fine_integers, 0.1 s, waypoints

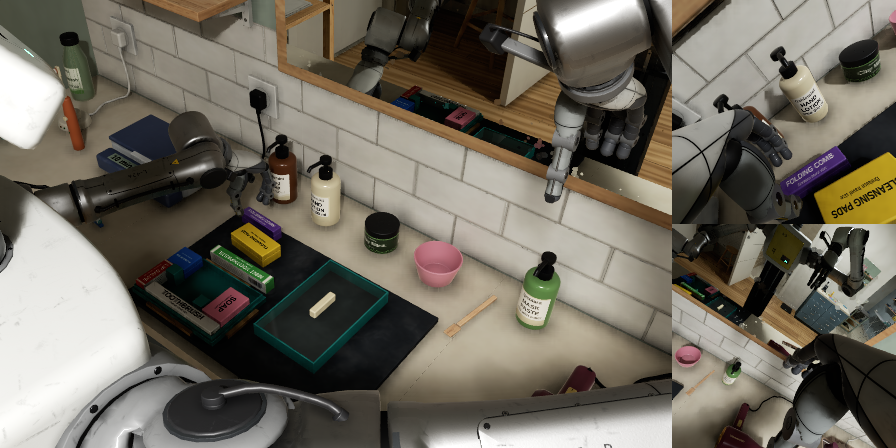R 614 -218 519, 0 0 -100, 100 0 0, 104, tips 9 -10 133, 25 112 135, 7 113 135, -11 113 131. L 674 431 70, -1 -1 -100, -100 -2 1, 45, tips 14 -20 134, 26 -81 135, 7 -81 135, -11 -43 71. Base. Camera -30 -446 963, 56 51 -65, 68 -73 1
61422,-21757,51941,-22203,-22213,33,10370,876,-996,13307,2490,11223,13492,653,11267,13535,-1139,11307,13135,67376,43090,6956,22311,-21974,-39,4451,1362,-2047,13413,2591,-8112,13533,725,-8125,13544,-1081,-4331,7123,0,0,0

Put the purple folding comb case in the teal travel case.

61363,-21837,51952,-22200,-22222,18,10370,877,-993,13308,2491,11221,13493,655,11266,13535,-1140,11305,13136,67294,43049,6845,22372,-22012,-6,4462,1332,-2058,13411,2592,-8067,13555,723,-8127,13541,-1082,-4363,7053,52,-64,-3
